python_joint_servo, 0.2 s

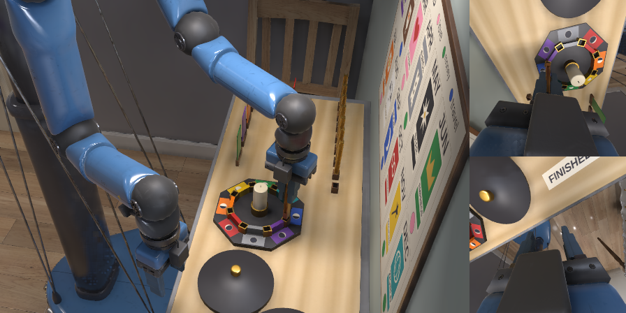R joints 40 -7 118 0 -111 -21, 309 -410 115, 0 0 -100, -34 -94 0, 54. L joints -42 39 54 0 -94 -71, 511 -168 126, 0 0 -100, -92 38 0, 10. Torso joints 840. Base. Camera 544 -963 989, -13 71 -69, 98 18 0
right.servo_j([0.705, -0.127, 2.065, 0.001, -1.937, -0.361])
right.gripper.move(0.054)
left.servo_j([-0.727, 0.687, 0.944, -0.002, -1.633, -1.237])
left.gripper.move(0.010)
torso.move(0.840)
base.move(0.000, 0.000, 0.000)

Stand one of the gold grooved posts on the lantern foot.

right.servo_j([0.705, -0.128, 2.066, 0.001, -1.937, -0.361])
left.servo_j([-0.728, 0.687, 0.931, -0.002, -1.620, -1.236])
left.gripper.move(0.000)
